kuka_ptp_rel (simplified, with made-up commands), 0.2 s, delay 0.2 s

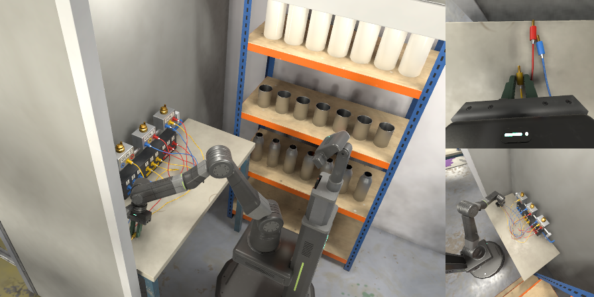R joints -36 40 68 22 62 -68, 540 363 815, -3 38 -93, 100 9 0, 18. Torso joints 265. Base. Camera -249 1150 2256, 33 -68 -66, -88 -47 4

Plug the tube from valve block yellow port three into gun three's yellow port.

PTP_REL {A1 0.03, A2 -0.63, A3 -0.47, A4 -0.21, A5 1.03, A6 0.43}
GRIP(0.3)
